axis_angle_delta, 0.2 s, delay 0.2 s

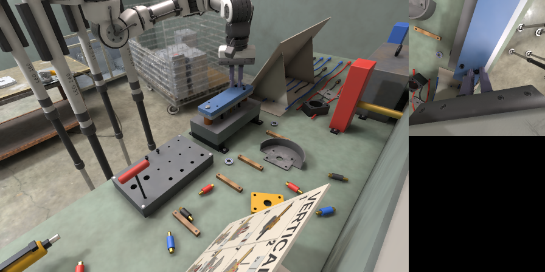R 694 83 994, 1 0 -100, -93 -38 -1, 14. Base. Camera 966 -596 1343, -41 67 -62, 87 48 -5

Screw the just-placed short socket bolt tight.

position: 0.0 0.1 0.0; rotation: 0.00 0.00 -1.00 30.2; gripper: 0.2
base: 0.0 0.0 0.0
